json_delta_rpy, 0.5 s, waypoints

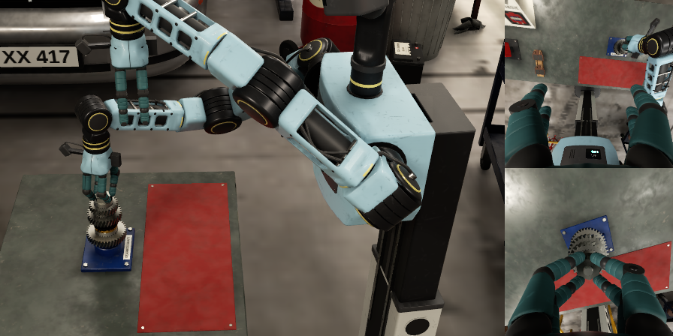R 584 -227 179, 0 0 -100, -37 -93 0, 6, tips 20 -12 130, 19 10 129, -19 14 130, -19 -14 129. L 494 -19 557, 0 0 -100, 0 -100 0, 112, tips 19 66 131, 19 -66 131, -19 -66 131, -19 66 131. Base. Camera 483 1188 1278, -14 -79 -59, -99 16 3

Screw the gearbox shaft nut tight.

{"right": {"position": {"x": -15.5, "y": 1.8, "z": 62.7}, "rotation": {"roll": 0.0, "pitch": 0.1, "yaw": 0.5}, "grip": 0.57, "thumb": {"thumb_x": -1.6, "thumb_y": -26.0, "thumb_z": 0.6}, "index": {"index_x": 0.0, "index_y": 29.5, "index_z": 1.2}, "middle": {"middle_x": 0.0, "middle_y": 24.5, "middle_z": 0.4}, "ring": {"ring_x": 0.0, "ring_y": -24.5, "ring_z": 1.7}}, "left": {"position": {"x": -0.7, "y": 0.2, "z": 0.0}, "rotation": {"roll": -0.1, "pitch": -0.1, "yaw": 0.0}}, "base": {"forward": 0.4, "left": 0.1, "turn_left": 0.0}}
